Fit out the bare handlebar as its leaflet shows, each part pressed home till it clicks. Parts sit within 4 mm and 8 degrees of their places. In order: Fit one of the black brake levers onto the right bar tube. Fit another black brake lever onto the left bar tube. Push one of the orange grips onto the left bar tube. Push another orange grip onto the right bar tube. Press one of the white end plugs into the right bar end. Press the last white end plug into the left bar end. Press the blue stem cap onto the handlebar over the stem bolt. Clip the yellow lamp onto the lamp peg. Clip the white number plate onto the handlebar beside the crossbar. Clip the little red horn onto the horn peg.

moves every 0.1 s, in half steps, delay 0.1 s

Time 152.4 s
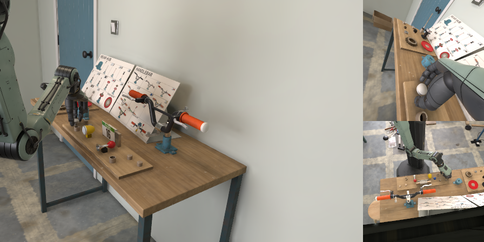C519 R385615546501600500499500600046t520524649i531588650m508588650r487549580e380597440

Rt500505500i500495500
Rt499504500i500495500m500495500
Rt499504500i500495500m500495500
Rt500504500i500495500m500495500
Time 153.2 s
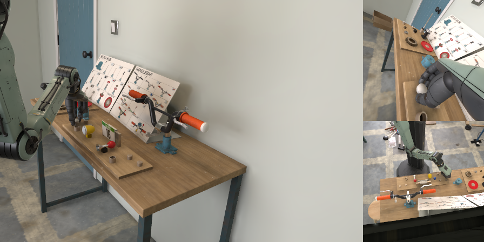C519 R385614546501600500499500600028t519531649i531578650m508579650r487549580e380597440

Rt503529491i498487496m499487495
Rt502522494i499490497m500490496r500500496
R500492500i498489497r500500497
R500478500t502522493r500500497
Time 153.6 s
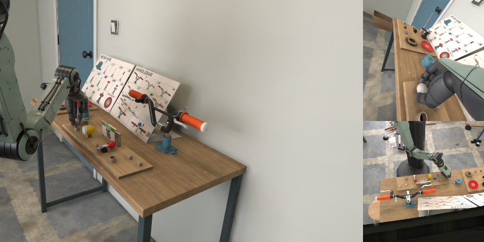C519 R385614546501600500499500600025t520534648i531577650m508578649r487549575e380597440

R500466500t502523493m499489496r500501497
R500464500t502524493r500501497
R500470500i498488497r500501497
R500478500t503525492i498487496r500501497
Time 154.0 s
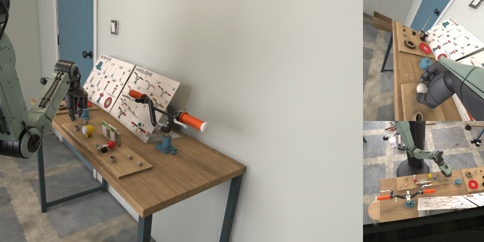C519 R385608546501600500499500600025t519534648i531577650m508578649r487549571e381596443

R500484500m500488495
R500490500t503526492r500501498
Rm500487495r500501499
hold
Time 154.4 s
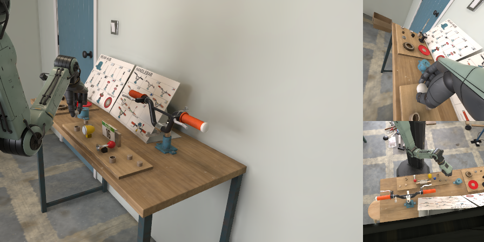C519 R385605546501600500499500600025t520534648i530577650m508578649r487551568e381596445

hold
R522490510490504481500
R545480523479510464500
R551474530475510458500t503530490i498485495m499486495
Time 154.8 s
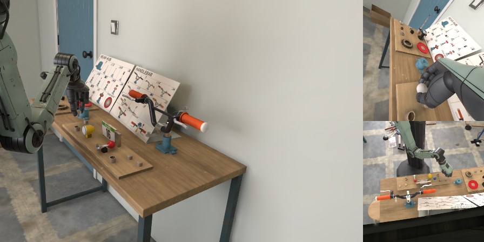C519 R389603547511599495501505600025t520534648i531577650m508578649r487551568e381595448

R551474530473510458500t503530489m499486494
R552474526473510460500
R551474524473510460500
R553474524471510459500
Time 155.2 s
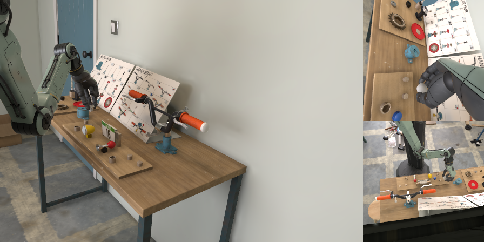C519 R400598552535591476512521597024t520534648i531577650m508578649r487551568e379587466

R554474527470510461500
R555472525469512463500
R556472521469512463500
R557474519469512463500
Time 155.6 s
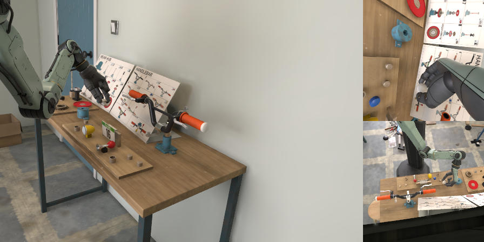C519 R415590557557566451531538587024t520534648i531577650m508578649r487551568e377578481

R557474518467512464500
R557474513468512466500
R554476510469510469500
R551478507472510472500
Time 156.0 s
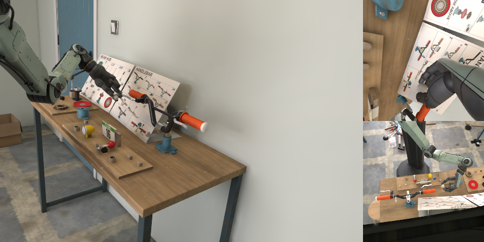C519 R428584560564535432550548572024t520534648i531577650m508578649r487551568e378567493

R548480503473510475500
R544484502476508478500
R538490491484506485500
R533494480492502493500
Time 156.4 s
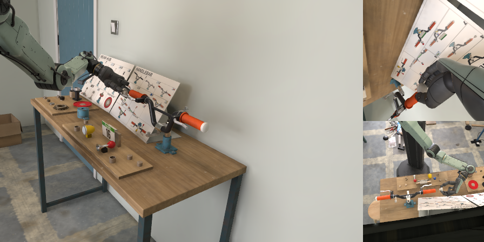C519 R438578560562509422564550558024t520534648i531577650m508578649r487551568e381557502

R522496483
R509500488
R504500495
R502500501498500499500
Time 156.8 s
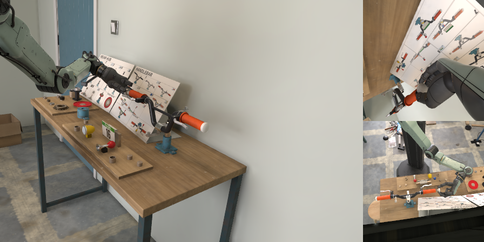C519 R442578556562507422565550556024t520534648i531577650m508578649r487551568e383559500

R500500500
hold
hold
R501496498499500497500
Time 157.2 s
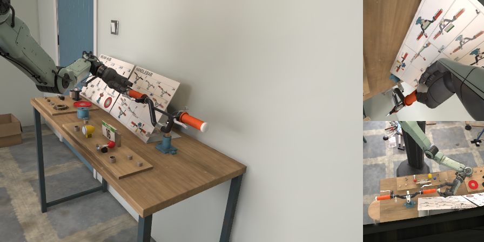C519 R442578556562506422566551556024t520534648i531577650m508578649r487551568e383559500

R501494496496498494500
R502496494
R502498494
R504498495
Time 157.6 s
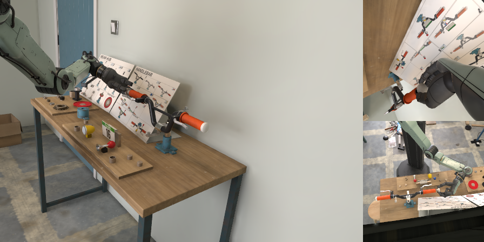C519 R443577556563503422566550556024t520534648i531577650m508578649r487551568e383560499

R504498495498500499500
hold
hold
R500500500t502529490i498484494m499485494
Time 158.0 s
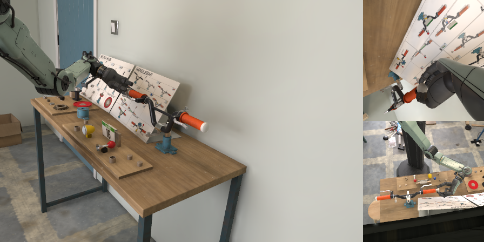C519 R443577555563502422567550555024t520534648i531577650m508578649r487551568e383561499

hold
hold
R500500500502498501500
R501500498502494501500
